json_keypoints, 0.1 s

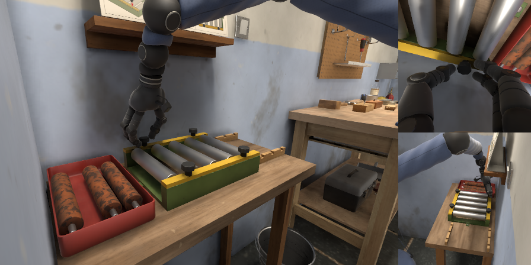R 880 28 99, 32 -11 -94, 15 99 -7, 39, tips 0 -32 177, 15 30 178, -15 29 178. Base. Camera 391 475 298, 51 -82 -27, -84 -54 2
{"arm": {"points": [841.2, 41.5, 211.9, 875.8, -1.0, 101.2, 884.4, 56.9, 97.2], "thumb": [0.0, -31.6, 176.6], "index": [15.2, 29.8, 178.2], "middle": [-15.2, 29.3, 178.1]}, "base": [0.0, 0.0, 0.000]}

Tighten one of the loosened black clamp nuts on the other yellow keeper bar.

{"arm": {"points": [841.9, 41.3, 210.4, 888.7, -0.2, 103.8, 873.3, 55.5, 91.8], "thumb": [0.0, -31.9, 176.5], "index": [15.2, 29.9, 178.1], "middle": [-15.2, 29.8, 178.0]}, "base": [-0.2, 0.0, 0.000]}
